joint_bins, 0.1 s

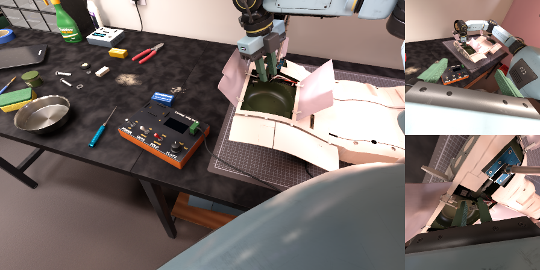R joints 102 63 -108 91 -91 104 27, 407 -460 994, -28 -26 -92, 3 -96 27, 25. L joints 78 45 -44 90 -43 79 -42, 440 130 1273, -15 -94 -30, -99 14 6, 110. Torso joints 296. Camera 86 -41 1323, 54 -34 -77, -53 -85 0

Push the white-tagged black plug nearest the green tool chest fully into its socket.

128 129 128 131 126 127 128 58 128 128 128 128 128 128 128 255 128
